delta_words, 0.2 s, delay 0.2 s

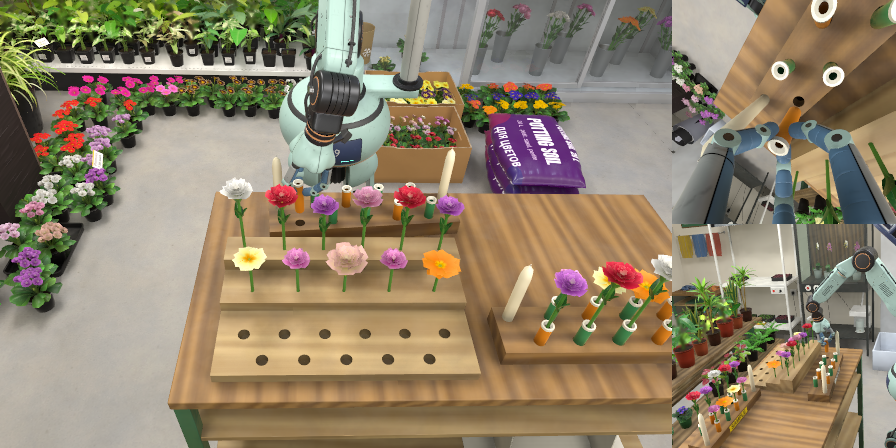R -55 676 830, -26 96 13, 23 19 -96, 15, tips 0 -15 146, 13 8 146, -14 8 146. Base. Camera 820, 2 69 73, 100 -3 0

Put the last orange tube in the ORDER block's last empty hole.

R down 6 tipaway 0 close 14t500508496i491495495m511494494 B500500500
